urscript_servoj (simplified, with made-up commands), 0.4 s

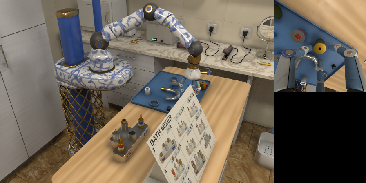R joints -35 57 -42 81 41 59 72, 600 97 77, -1 0 -100, 4 -100 0, 51, tips 0 -33 147, 30 17 147, -29 17 146. Torso joints 590. Base. Camera 959 -1096 810, -44 74 -52, 86 50 -2
servoj([-0.6182, 0.9885, -0.7401, 1.4053, 0.7178, 1.0350, 1.2580])
rq_move(163)
set_thumb([0.000, -0.033, 0.147])
set_index([0.030, 0.017, 0.147])
set_middle([-0.029, 0.017, 0.146])
set_torso([0.590])
set_base([0.000, 0.000, 0.0000])

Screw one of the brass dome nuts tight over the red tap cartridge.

servoj([-0.6168, 0.9913, -0.7352, 1.4069, 0.7240, 1.0264, 1.2575])
rq_move(162)
set_middle([-0.029, 0.017, 0.147])
